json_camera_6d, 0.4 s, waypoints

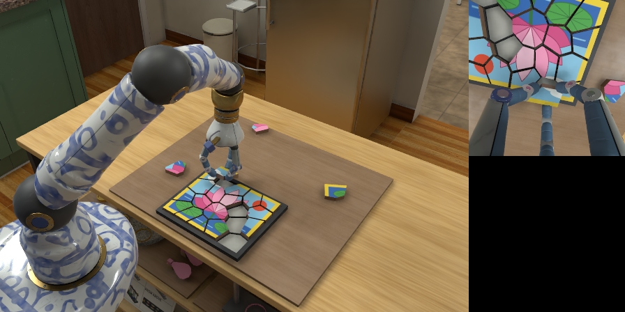R -28 40 1181, -6 87 49, -59 -43 68, 34, tips 0 -22 146, 21 13 146, -25 14 146. Base. Camera 828, -2 -78 -62
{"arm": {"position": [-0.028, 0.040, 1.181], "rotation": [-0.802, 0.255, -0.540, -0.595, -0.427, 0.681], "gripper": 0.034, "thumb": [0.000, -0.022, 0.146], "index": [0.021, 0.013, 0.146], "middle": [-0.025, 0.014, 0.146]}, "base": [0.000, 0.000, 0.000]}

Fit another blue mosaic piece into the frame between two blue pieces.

{"arm": {"position": [-0.027, 0.042, 1.181], "rotation": [-0.801, 0.249, -0.544, -0.595, -0.426, 0.681], "gripper": 0.020, "thumb": [0.000, -0.013, 0.143], "index": [0.011, 0.007, 0.141], "middle": [-0.013, 0.007, 0.142]}, "base": [0.000, 0.000, 0.000]}
